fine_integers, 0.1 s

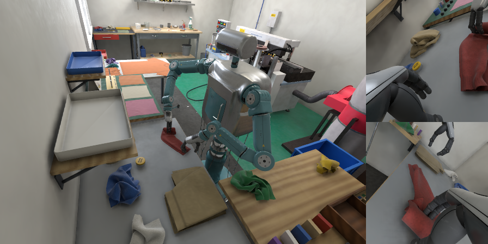R 375 -169 22, 5 13 -99, 31 94 14, 52, tips 15 14 124, 21 80 126, 4 80 125. L 355 166 113, 0 0 -100, -92 39 0, 45, tips 15 -17 124, 21 -77 126, 4 -77 125. Base. Camera 721 805 860, -34 -73 -59, -92 37 7
37538,-16851,2155,4920,30693,2114,5159,1494,1356,12434,2084,8010,12556,388,8020,12508,35508,16574,11296,-17325,26188,38,4516,1520,-1687,12447,2136,-7731,12585,420,-7674,12519,0,0,0

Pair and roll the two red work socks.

37634,-16663,2054,4937,30761,2025,4034,1490,1829,12431,2084,7510,12556,388,7520,12508,35539,16576,11283,-17325,26188,36,4503,1538,-1619,12462,2139,-7725,12588,372,-7737,12550,-4,-10,0
